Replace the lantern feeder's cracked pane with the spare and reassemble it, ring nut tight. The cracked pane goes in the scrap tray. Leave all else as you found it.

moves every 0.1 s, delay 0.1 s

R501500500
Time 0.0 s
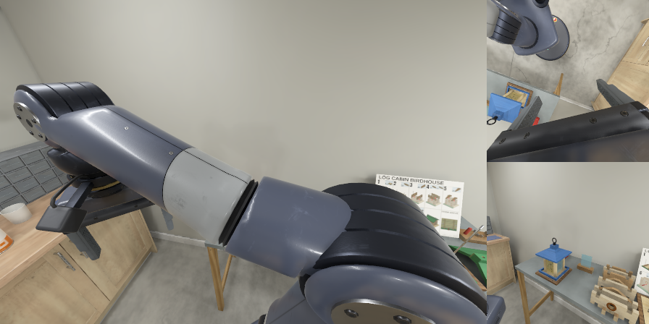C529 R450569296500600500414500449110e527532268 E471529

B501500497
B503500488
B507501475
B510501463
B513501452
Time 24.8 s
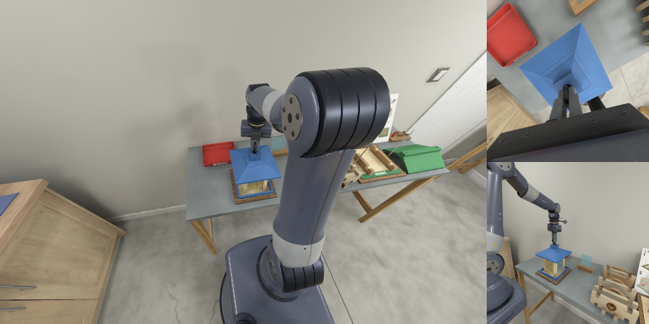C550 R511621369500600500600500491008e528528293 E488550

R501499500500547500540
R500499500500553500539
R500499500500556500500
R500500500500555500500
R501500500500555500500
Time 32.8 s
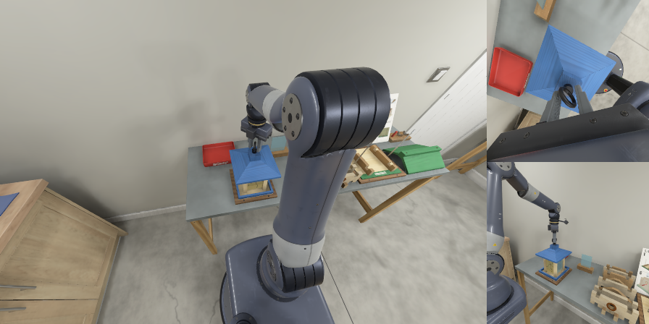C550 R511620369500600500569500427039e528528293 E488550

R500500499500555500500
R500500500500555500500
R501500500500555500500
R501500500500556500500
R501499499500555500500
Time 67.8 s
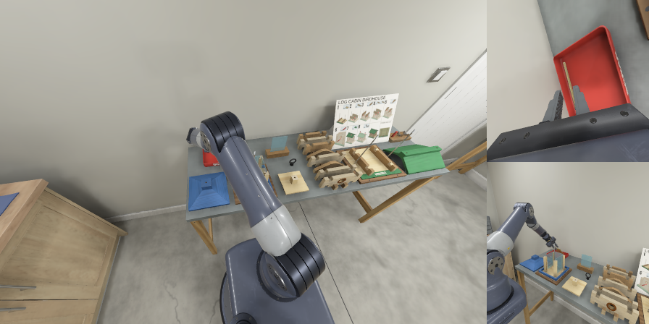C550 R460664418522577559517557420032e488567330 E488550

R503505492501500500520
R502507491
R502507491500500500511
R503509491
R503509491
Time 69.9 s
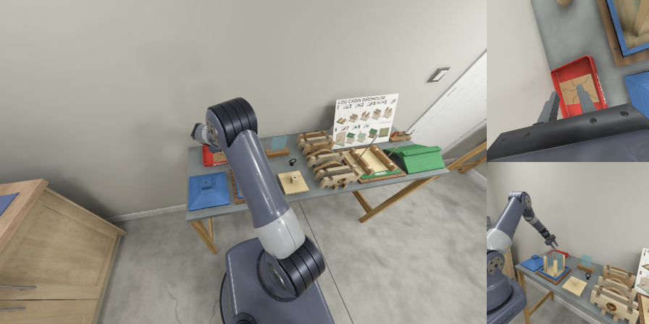C550 R474651408525583549518546413036e499551322 E488550

R546471506490500498500
R548479507490500498500
R551486508491501498500
R553492508492501498500
R554494508492500498500
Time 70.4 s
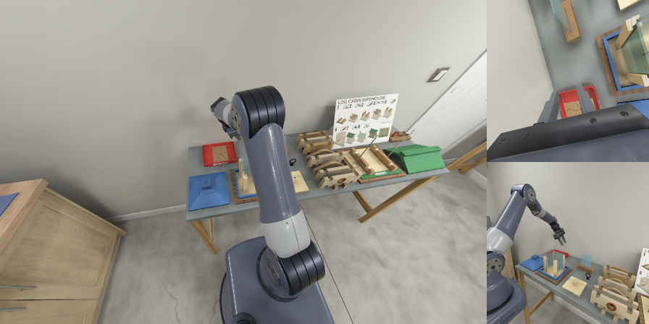C550 R499639413528590533519528406036e512548324 E488550

R554495507492500498500
R553496507492500498500
R553495508491500498500
R554495508491501498500
R552496508492501499500
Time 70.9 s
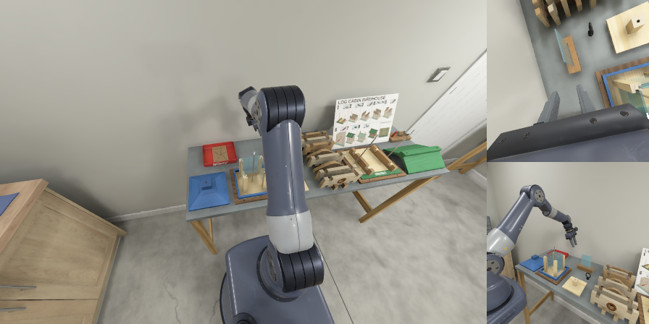C550 R528636418531593518520512403036e524551331 E488550

R547499506492500499500
R540504505493500498500
R528513503496500498500
R518520502498500499500
R509519500
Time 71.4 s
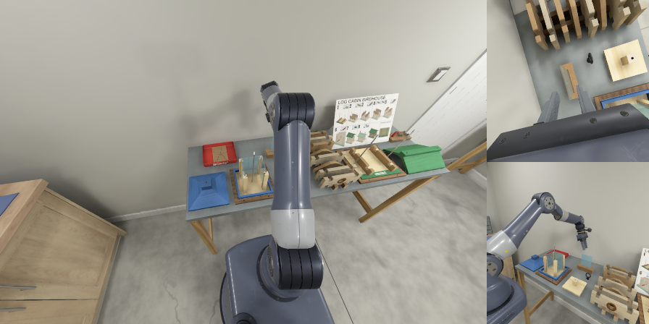C550 R548640422533594507520500402036e532559338 E488550

R504514499
R501508499
R500503499
hold
R500499499
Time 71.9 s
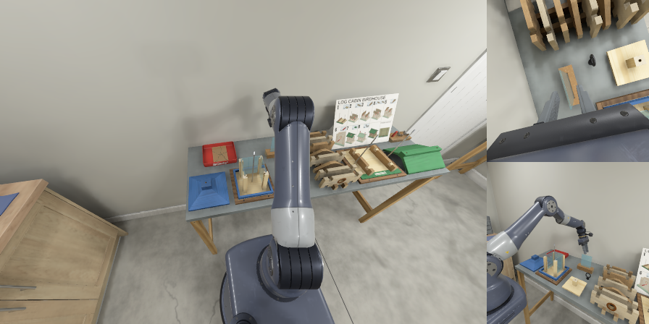C550 R550646422533594506520500402036e532560339 E488550

hold
hold
hold
R500500499
hold
R499500499
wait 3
R500508499
R500517500
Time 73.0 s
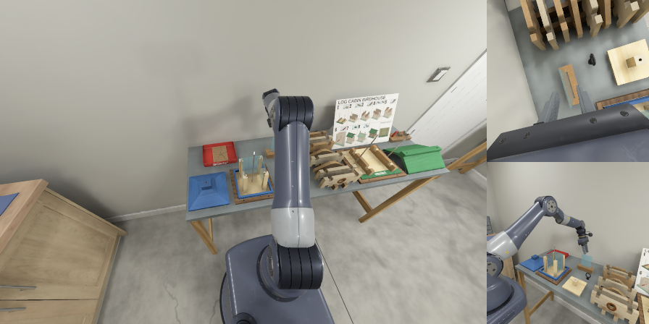C550 R549646422533594507520500402036e532561340 E488550

R499522500
R499521500500499500500
R499517500
R499512499
R500505499
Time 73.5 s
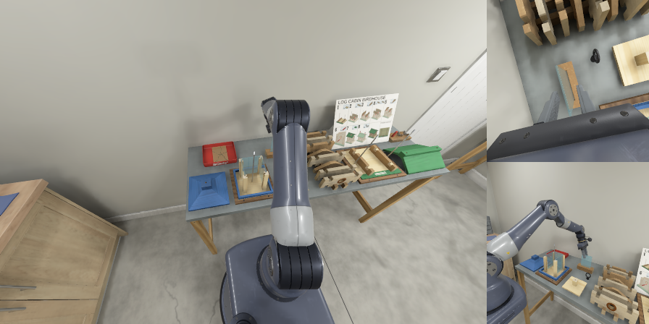C550 R549657423534594506520499402036e532565343 E488550

hold
hold
R500499499500500500464
hold
hold
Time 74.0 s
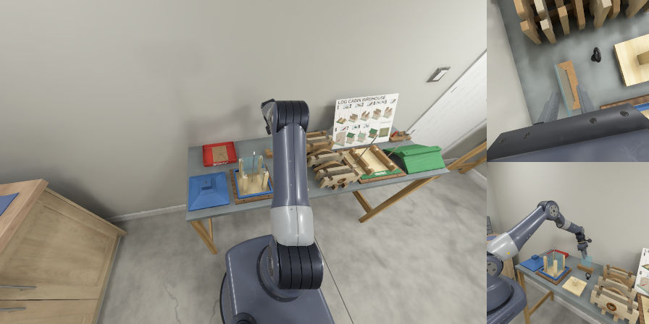C550 R549658423534594507520500402029e532565343 E488550

hold
hold
hold
hold
hold
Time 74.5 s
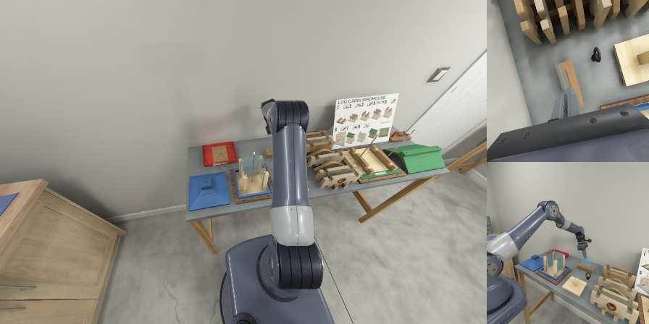C550 R549658423534594507520500402003e532565343 E488550

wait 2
R500489499
R500477499
R500464497
R500457493
R500455485
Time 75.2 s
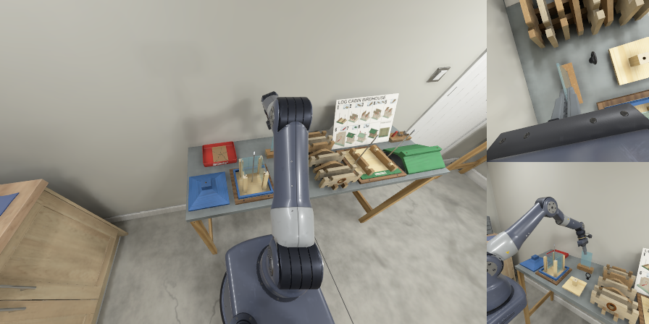C550 R548644421533594507521500402003e532559338 E488550

R499459476
R498466466
R497472457500500500500
R497477453
R496479451
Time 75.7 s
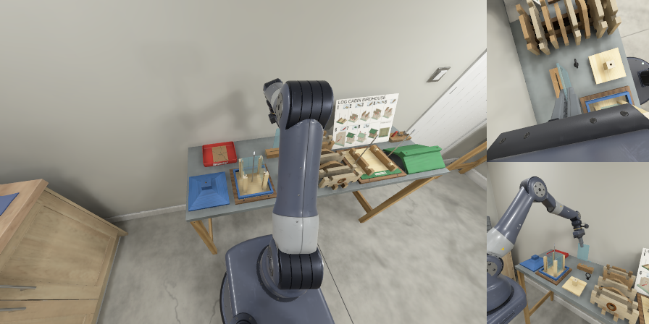C550 R548627403533594508521500402003e532541320 E488550

R496481451
R496481451
R496481451
R493481452
R486482455
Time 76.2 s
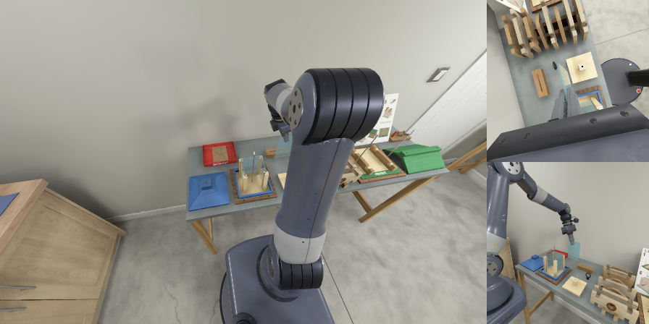C550 R545617376534594508521500402003e531528295 E488550

R477483458
R467487465
R459490472
R454494481
R454497488
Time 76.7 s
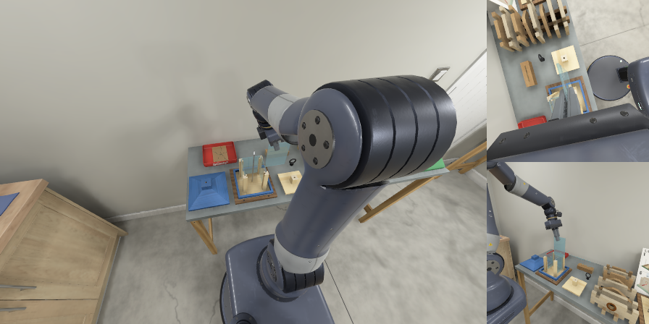C550 R527610359534594507521500402003e529525279 E488550

R461502493
R468507495
R479516497
R489522499
R496520500
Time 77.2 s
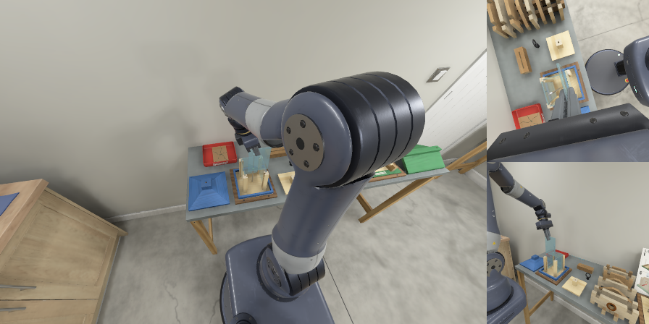C550 R513617356534594507520500402003e526526283 E488550

R500514500
R501507499
R501503499
hold
hold
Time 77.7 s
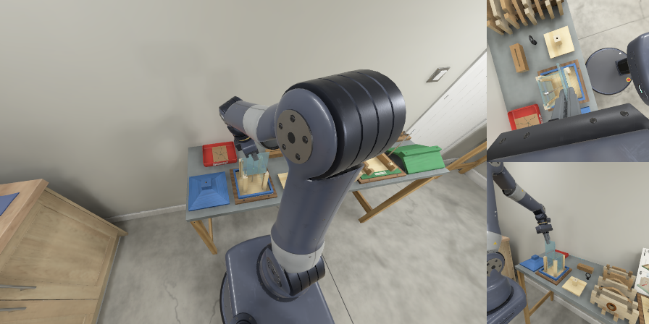C550 R512621356534594507520500402003e525526285 E488550

R500500500
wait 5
R502500500
hold
hold
hold
hold
R499500500
R499502500
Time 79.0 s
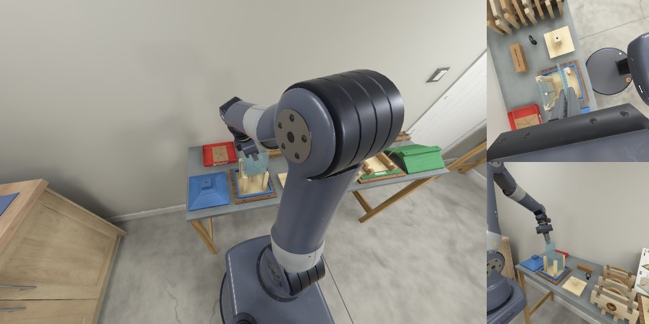C550 R513621356534594507521500402003e525526285 E488550

R500504499
R501505499
R501505500
R501503500
hold
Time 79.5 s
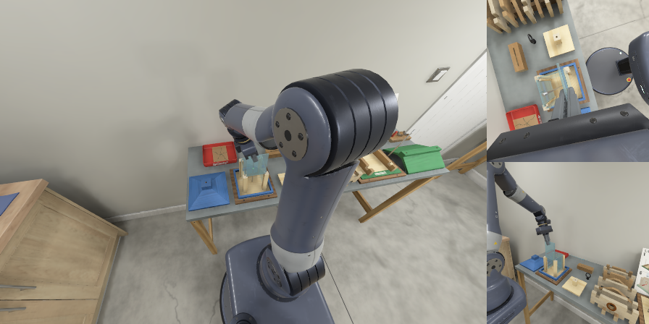C550 R512624356534594507521500402003e524526286 E488550

hold
R500509499
R500519500
R501528500
R501532499
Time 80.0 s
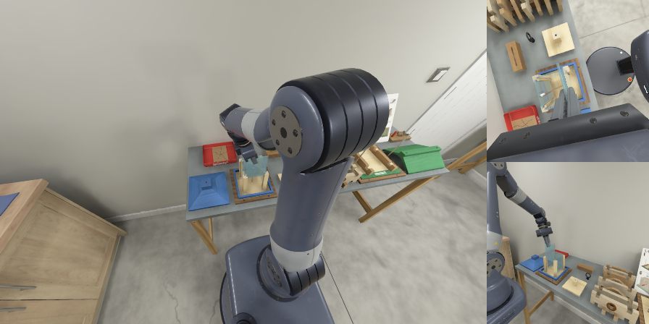C550 R512629356534594507521500402003e522527290 E488550

R501534499
R500533499
R500532500
R500529499
R501523499
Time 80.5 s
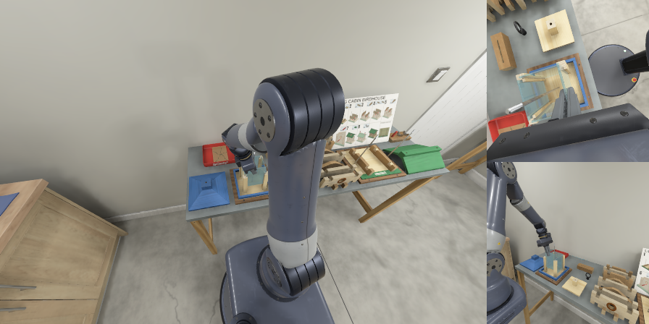C550 R512648356534594507520500402003e517532301 E488550

R501514499
R501506499
R501502500500500500517
hold
hold
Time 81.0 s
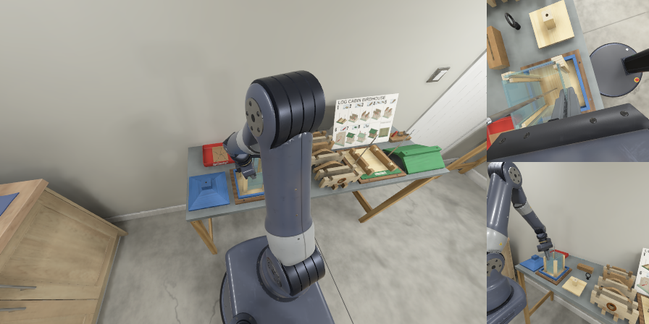C550 R512653356534594507521500402008e516533304 E488550

hold
hold
hold
R500487499
R500476499
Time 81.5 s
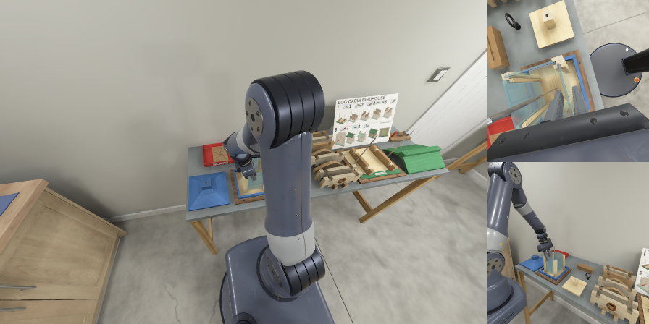C550 R512651356534594507520500402020e517533302 E488550

R501475499
R501479500
R501477499
R503475498
R509472499500500501500
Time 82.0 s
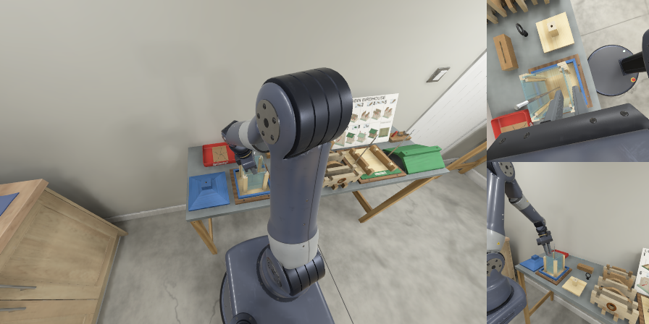C550 R513638356534594507521500402020e521529293 E488550

R516473501
R526482504499500503500
R535492506499500505500
R545498508499500506500
R549503509499500506500
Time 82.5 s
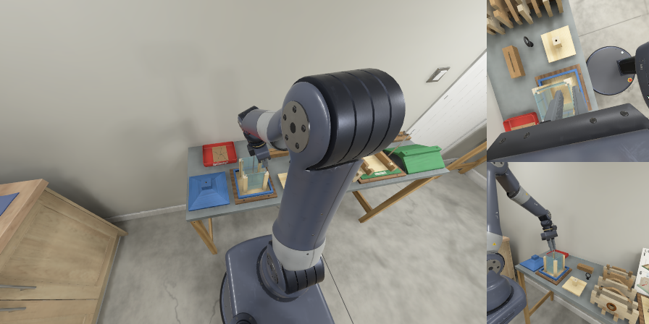C550 R528630359527596506521500402020e528526288 E488550

R551505510499500506500
R551507511499500506500
R549512511499500506500
R547518510499500507530
R542527510499500507500
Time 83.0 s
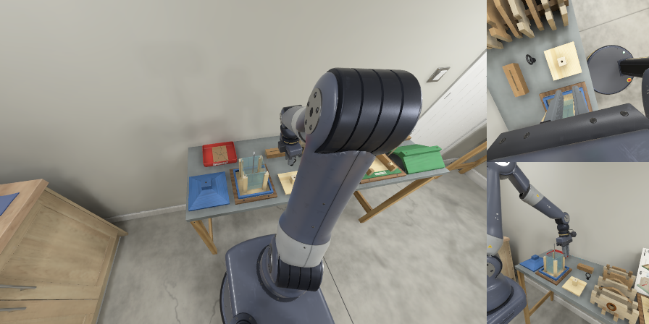C550 R554636365514599503521500402024e537529295 E488550

R534535510499500507500
R523542508499500506500
R515545506499500506500
R506539504499500505500
R502531502499500503500
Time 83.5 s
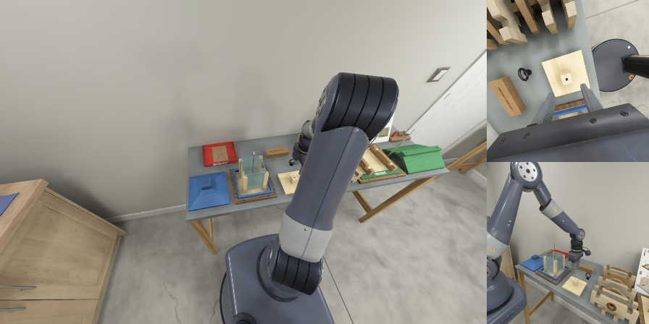C550 R566657369501600500521500402050e548538313 E488550

R500524501500500501500
R499519500
R499516499
R500513499
R500508500
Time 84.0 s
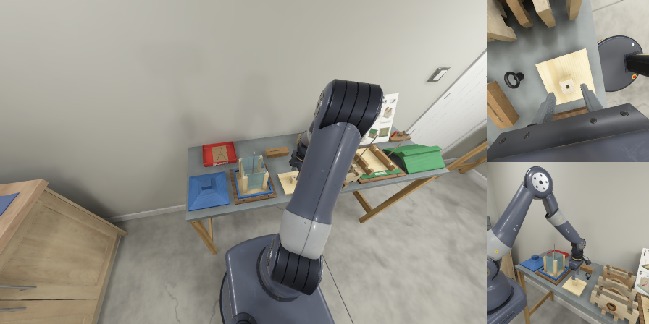C550 R566668370500600500521500402050e550543320 E488550

hold
hold
R500499499
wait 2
R500508499
R500516499
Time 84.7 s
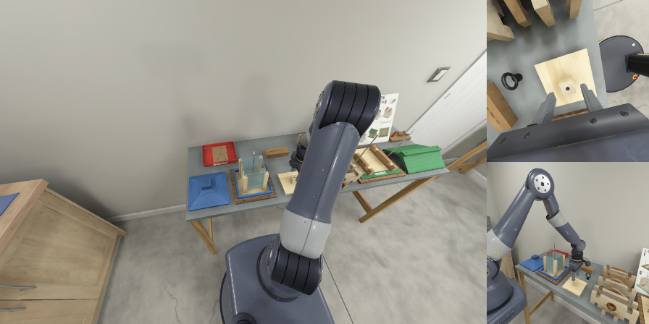C550 R566669370500600500521500402050e551544321 E488550

R500520499
R500519500
R500515499
R500510499
R500505499
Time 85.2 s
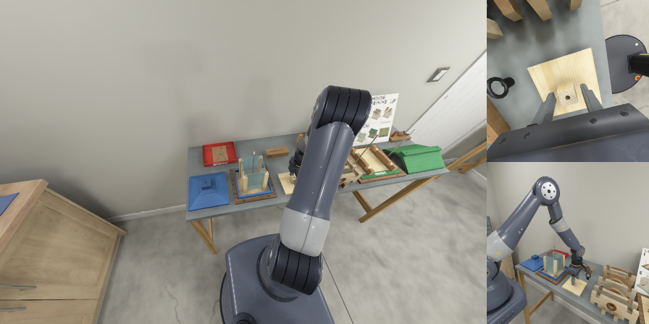C550 R566679370500600500521500402050e553549327 E488550

hold
hold
R500499499500500501460
R500500499500500501460
R500500499500500500460
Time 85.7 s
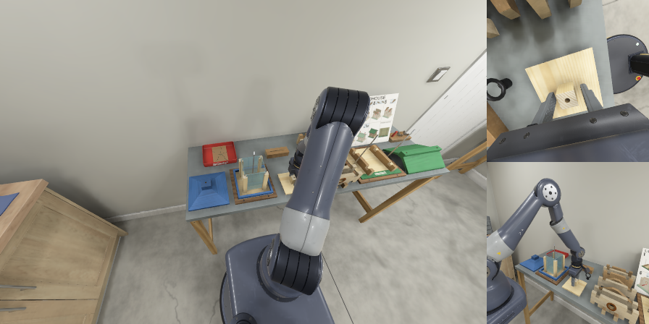C550 R566680370500600500521500402041e553550327 E488550

R500499500500500500463
hold
hold
R500500499
hold
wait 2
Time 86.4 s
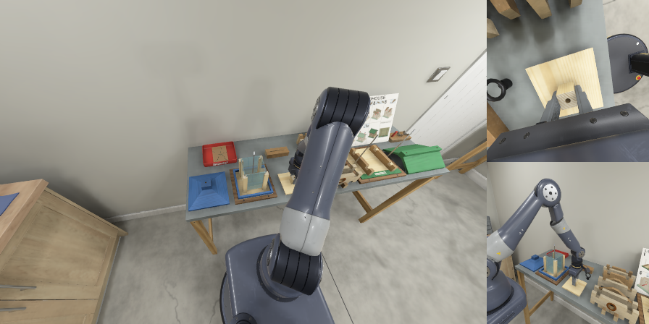C550 R566680370500600500521500402030e553550327 E488550

hold
hold
R499499499
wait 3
R500486499
R500472499
R500459499
